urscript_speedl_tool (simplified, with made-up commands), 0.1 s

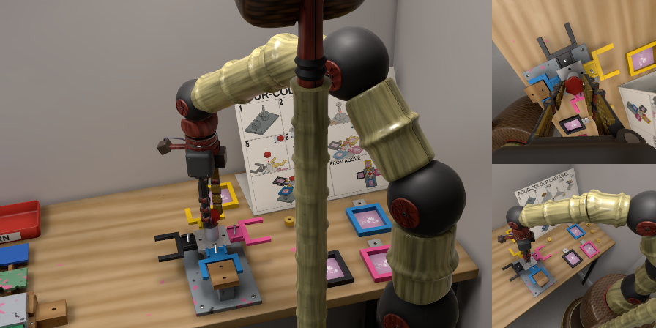R -125 923 1243, 1 100 2, 14 -2 99, 38. Camera 1059, -3 54 84, 100 5 0

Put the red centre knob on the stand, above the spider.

speedl(in_tool([0.004, 0.000, 0.001, 0.00, 0.00, 0.00]), a=5)
rq_move(159)
